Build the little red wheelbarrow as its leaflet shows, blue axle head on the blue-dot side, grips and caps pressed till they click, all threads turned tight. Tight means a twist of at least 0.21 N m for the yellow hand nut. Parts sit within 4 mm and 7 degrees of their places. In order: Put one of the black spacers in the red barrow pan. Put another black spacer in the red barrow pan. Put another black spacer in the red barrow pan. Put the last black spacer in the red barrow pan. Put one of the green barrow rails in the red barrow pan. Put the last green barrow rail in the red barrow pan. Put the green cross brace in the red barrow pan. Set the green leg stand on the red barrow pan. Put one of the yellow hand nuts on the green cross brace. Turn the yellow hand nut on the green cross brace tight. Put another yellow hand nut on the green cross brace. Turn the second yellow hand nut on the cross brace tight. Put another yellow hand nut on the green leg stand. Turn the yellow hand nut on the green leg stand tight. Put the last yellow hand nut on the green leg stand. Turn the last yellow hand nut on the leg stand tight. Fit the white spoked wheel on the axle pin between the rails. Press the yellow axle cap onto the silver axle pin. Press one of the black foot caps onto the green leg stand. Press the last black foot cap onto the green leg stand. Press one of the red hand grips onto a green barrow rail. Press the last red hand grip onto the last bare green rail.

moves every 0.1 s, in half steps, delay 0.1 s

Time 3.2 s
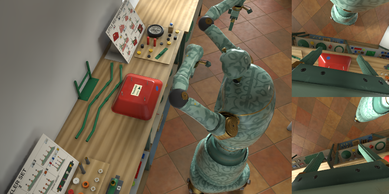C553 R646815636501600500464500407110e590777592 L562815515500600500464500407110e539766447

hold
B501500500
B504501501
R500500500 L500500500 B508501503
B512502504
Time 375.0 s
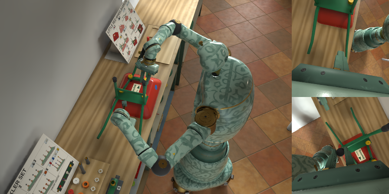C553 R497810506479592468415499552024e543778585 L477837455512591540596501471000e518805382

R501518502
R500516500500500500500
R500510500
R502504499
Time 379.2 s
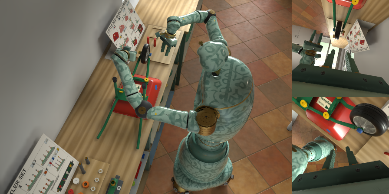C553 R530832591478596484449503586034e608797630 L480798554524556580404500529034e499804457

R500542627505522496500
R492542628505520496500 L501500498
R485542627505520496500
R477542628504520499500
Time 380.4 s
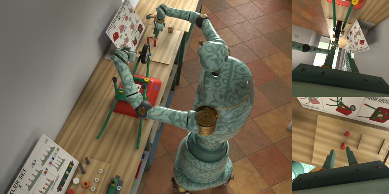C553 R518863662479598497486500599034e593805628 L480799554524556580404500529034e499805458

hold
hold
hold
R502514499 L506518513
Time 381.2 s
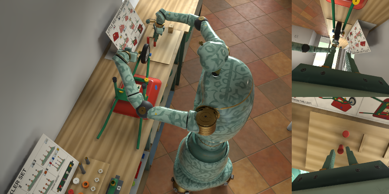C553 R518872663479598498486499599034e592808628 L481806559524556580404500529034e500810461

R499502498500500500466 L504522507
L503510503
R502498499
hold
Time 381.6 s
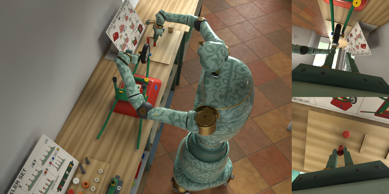C553 R518872662479598498486499599020e592808628 L482811561524556580404500529034e501812461

R502492499
R500458500
R494420495498502501500
R470404477494504502500
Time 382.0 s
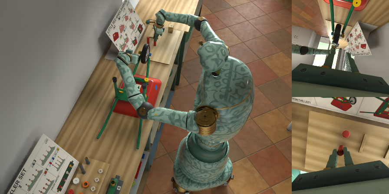C553 R518867663479598498486499599020e593805628 L482811561524556580404500529034e501812461

R439408457488508503500
R414424442484510503500
R405440432482512503500
R404446422480514504500
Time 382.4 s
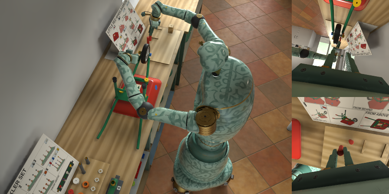C553 R504849653476597490493508599020e579799623 L482811561524556580404500529034e501812461

R412446413479514506500
R422444406478514504500
R435442398476514505500
R447442393476516503500
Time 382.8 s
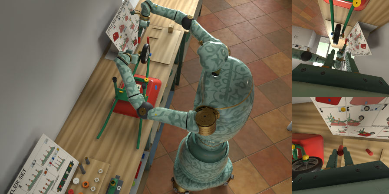C553 R486837634471593478503524597020e566795616 L482811561524556580404500529034e501812461

R460440387474516504500 L502500499
R471440381474514504500
R484442382473512502500
R498442380475512501500
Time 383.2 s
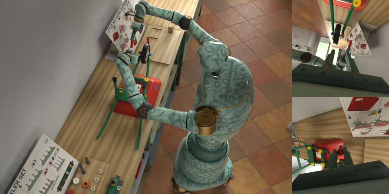C553 R477825609466587465512542590020e565794615 L482811561524556580404500529034e501813461

R512444378475512501500
R527446379475512501500e526502517
R535450385477510499500e523502514
R535458398480508497500
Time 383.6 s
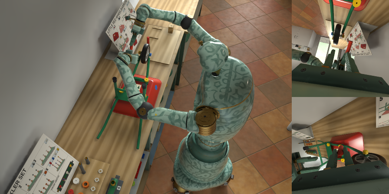C553 R480813584461579453520557580020e569794618 L482811561524556580404500529034e500813461

R529464416483506499500
R519480451
hold
R502500499498500501500
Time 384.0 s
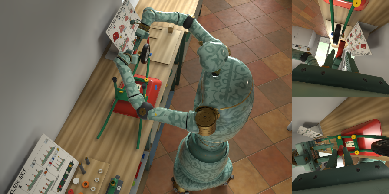C553 R484807569460575447523564573020e569795618 L482811560524556580404500529034e501813461

hold
hold
L506508515499500498500
L513520530
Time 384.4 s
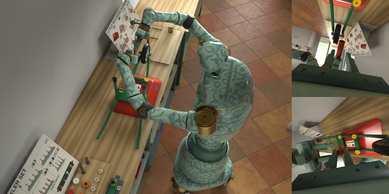C553 R484807569460575447523565573020e570795619 L482811561524556580404500529034e501813462

L515524535
L510518528
L507510517
L504504505500498500466
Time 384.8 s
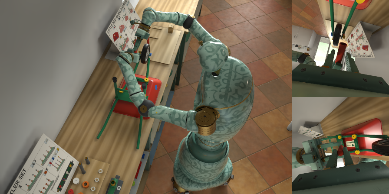C553 R484807569460575447523564573020e570795619 L484815568525556579404501529034e503814466

hold
hold
hold
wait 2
R502498499500500500512
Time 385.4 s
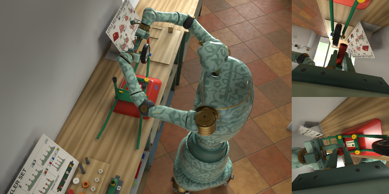C553 R484807569460575447523564573020e570795619 L485816568524556579404501528020e503814466

hold
hold
hold
R506488507
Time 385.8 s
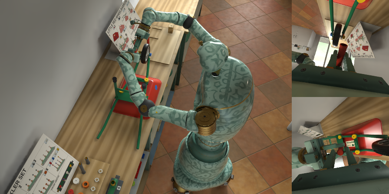C553 R484807569460575447523564573032e570795619 L485816568524556580404501528020e503814466

R516468520
R524456531
R524456531
R523468522506500498500 L501498477501506510500
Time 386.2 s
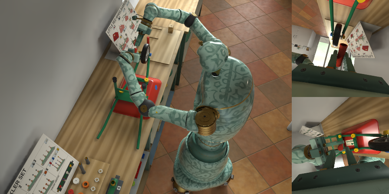C553 R488800575460575447523565573032e573792620 L485816568524556580404501528020e503814466

R524482518513500494500 L503500439500518529500
R518516497524498489503 L503502403499528546500
R505562467535496483500 L505502382499534559500
R494596445540496482500 L502504372495536562500
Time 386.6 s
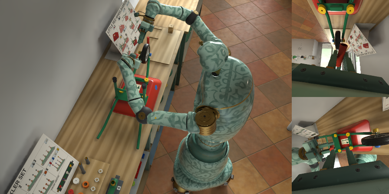C553 R492804574466585459527550582035e572788618 L485816550519562576415472544020e498816449

R491606440542496481500 L497504370494540564500
R491606442542496479500 L491502369494544564500
R493604442542496479500 L482502370492546565500
R495602447538496480500 L471502373488548564500
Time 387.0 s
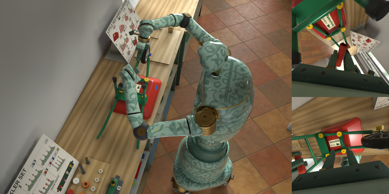C553 R489827561481597487530518594035e558787608 L483817523508572569453442566020e497812425

R496602457533496484500 L461502374485552563500
R496594474520498490500 L454502378483554561500
R499576488509498495500 L446500380481554562500
R503548497 L441498384479554563500
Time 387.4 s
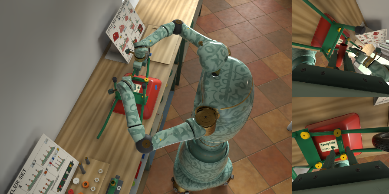C553 R488847555490599503528500596035e549792600 L473818496497581559511442581020e502804406

R502520499 L434498388478554561500
L426500392477556557500
L419500397474556554500
L411500403474554552500
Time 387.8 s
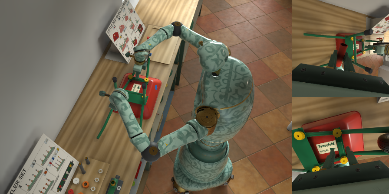C553 R488849555490599503528500596035e549794600 L458818473484586548563471572020e508799395

L404498409472554548500
L400504417468554547500
L396514422466554546500
L402536431464554542500
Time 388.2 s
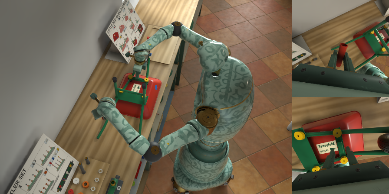C553 R488849555490599503528500596035e549794600 L437820455472588538590510542020e508795395

L416564441464552540500
L435592457465548537500
L458612471469540530500
L479620485473534522500
